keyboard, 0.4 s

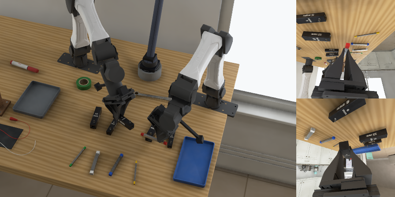R -79 1347 1208, 35 80 -48, 69 12 71, 21. L 73 1338 1092, -52 84 14, -45 -13 -88, 7. Camera 1444, 2 72 69, 100 -2 0

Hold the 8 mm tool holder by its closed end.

R> a4 f2 s20 k1 q13 j2 x10 L> r1 s1 x7
